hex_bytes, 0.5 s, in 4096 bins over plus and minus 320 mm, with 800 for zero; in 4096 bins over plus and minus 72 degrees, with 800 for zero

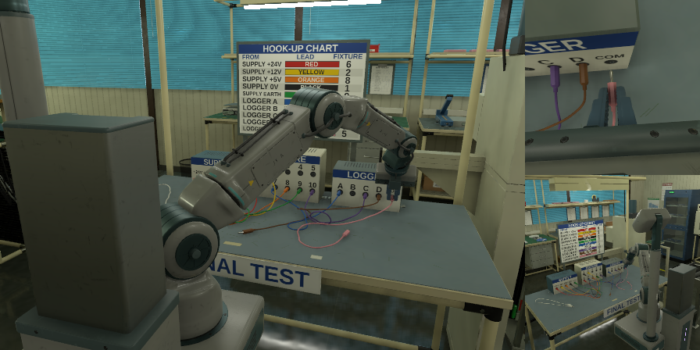R 410 393 1126, 15 86 48, 95 0 -31, 10. Base. Camera 466, 0 28 96, 100 0 0

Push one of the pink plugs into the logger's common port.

7F880883D80C7FB7F0FF5800800800
